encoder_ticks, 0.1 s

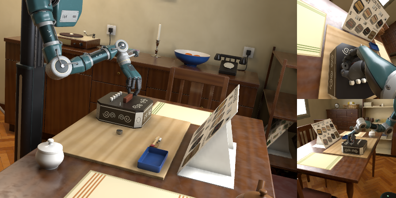R joints 24 4 -58 102 -13 -100 71, 461 81 878, 1 0 -100, 95 -30 0, 20, tips 14 28 125, 24 63 126, 7 63 127, -10 40 66, -21 39 60. Torso joints 787. Base. Camera 1134 -1366 1321, -36 89 -28, 90 41 13
2325,2098,1389,3204,1898,906,2860,20,14,28,125,24,63,126,7,63,127,-10,40,66,-21,39,60,787,0,0,2048

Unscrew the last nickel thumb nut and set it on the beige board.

2325,2088,1387,3195,1883,891,2873,3,16,45,120,23,55,123,6,57,122,-10,40,64,-20,40,58,787,0,0,2048
